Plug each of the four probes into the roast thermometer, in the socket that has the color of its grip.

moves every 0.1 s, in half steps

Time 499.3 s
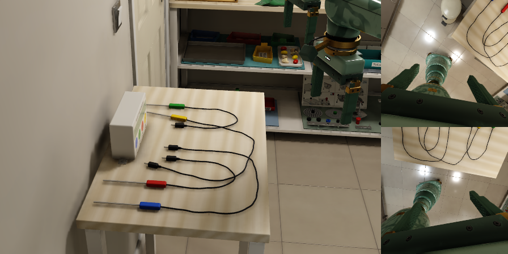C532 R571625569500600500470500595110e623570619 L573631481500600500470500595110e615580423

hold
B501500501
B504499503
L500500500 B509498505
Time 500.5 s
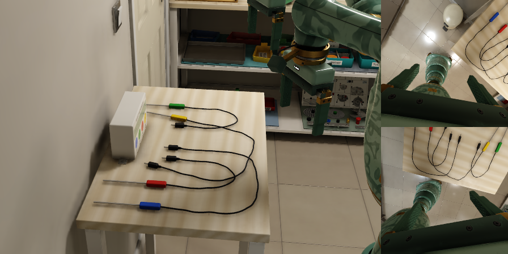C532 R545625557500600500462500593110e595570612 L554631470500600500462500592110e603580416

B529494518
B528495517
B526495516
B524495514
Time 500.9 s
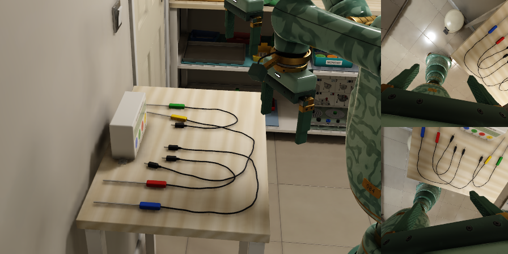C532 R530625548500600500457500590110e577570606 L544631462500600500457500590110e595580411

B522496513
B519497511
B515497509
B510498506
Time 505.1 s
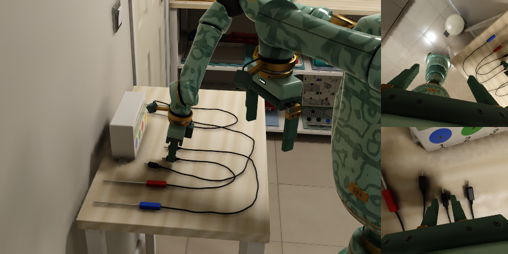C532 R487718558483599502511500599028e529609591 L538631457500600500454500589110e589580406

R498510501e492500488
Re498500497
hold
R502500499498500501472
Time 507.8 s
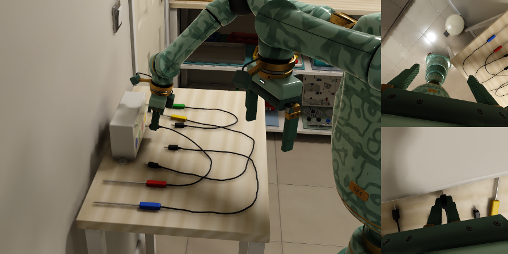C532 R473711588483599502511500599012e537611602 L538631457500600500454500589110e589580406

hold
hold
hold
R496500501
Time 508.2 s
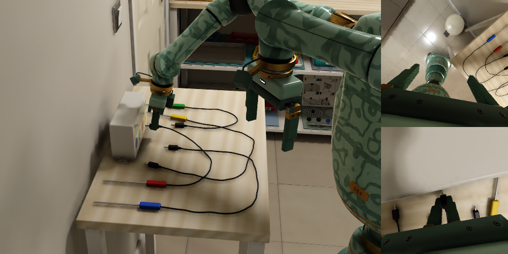C532 R473710589483598502511500599012e537611602 L538631457500600500454500589110e589580406

R494500502502500499500
R491498501
R489498502
R488498501
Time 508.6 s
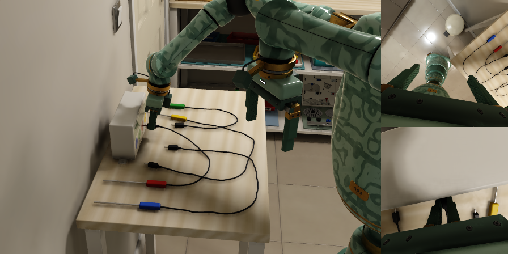C532 R471710589484599502511500599012e536611600 L538631457500600500454500589110e589580406

R490500499
R487498502
R487496502
R487496502
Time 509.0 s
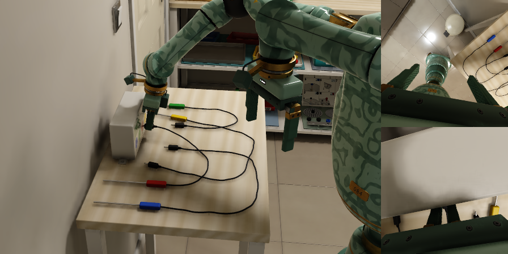C532 R469711589484599502511500599012e534612598 L538631457500600500454500589110e589580406

R487496502
R482498502
R479498502499500503500
R481498501
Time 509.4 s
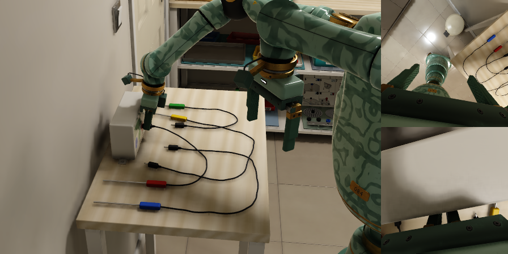C532 R467711589485599502510500599012e533613596 L538631457500600500454500589110e589580406

hold
hold
R485498503
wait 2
R494496502
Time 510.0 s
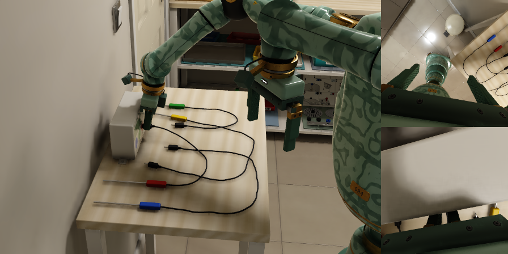C532 R467711589485599502510500599012e532613596 L538631457500600500454500589110e589580406

R503496501
R504496499
hold
hold
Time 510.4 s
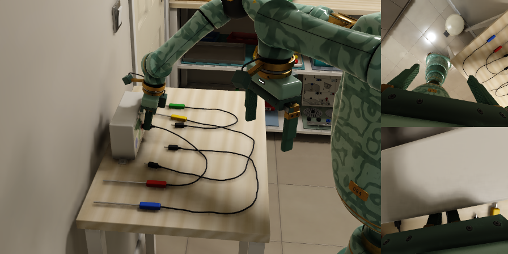C532 R467711589484599502510500599012e533612597 L537631457500600500454500589110e589580406

hold
R502496499500500500516
hold
hold
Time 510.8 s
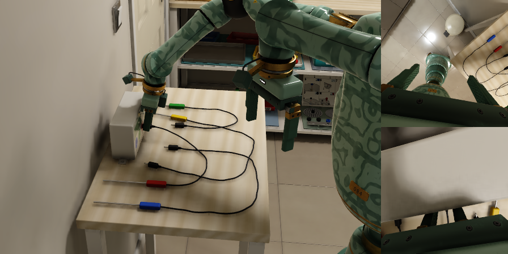C532 R468710589484599502511500599028e533612597 L538631457500600500454500589110e589580406

R500500500
hold
hold
hold
hold
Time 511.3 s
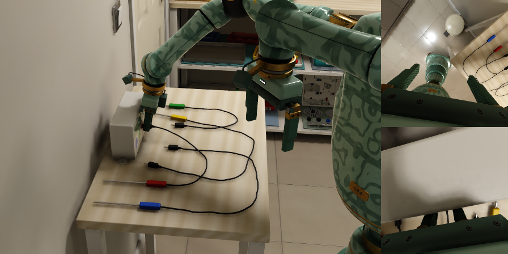C532 R467710589484599502511500599028e533612597 L538631457500600500454500589110e589580406

R506482498
R514462495
R530452484
R549456469e537474533
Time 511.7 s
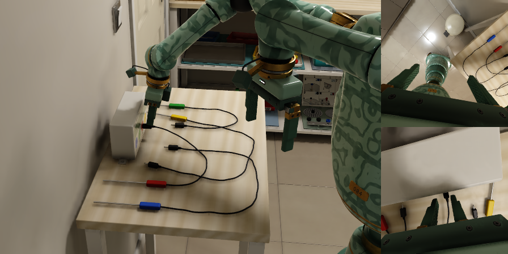C532 R472703587483599502510500599028e538609602 L538631457500600500454500589110e589580406

R562474456e535482530
R567494450e528494524
R564510452500500500500
R557518459
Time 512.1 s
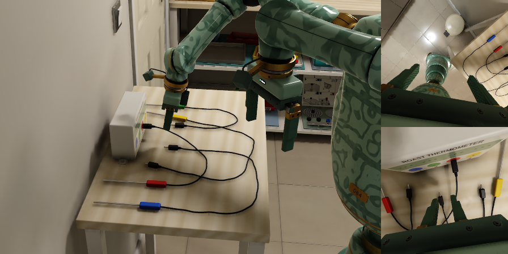C532 R485702576483598502510500599028e544606607 L538631457500600500454500589110e589581406

R544520468
R530518477
R517512489
hold
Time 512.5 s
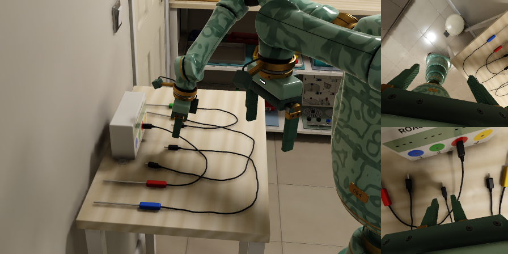C532 R491706572483599502510500599028e544606607 L538631457500600500454500589110e589580406

hold
hold
R497520499
R492540498
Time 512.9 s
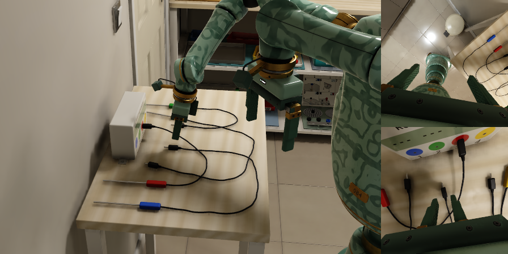C532 R490709572483599502510500599028e543607607 L538631457500600500454500589110e589580406

R492550498
R492546498
R494536499
R497526499
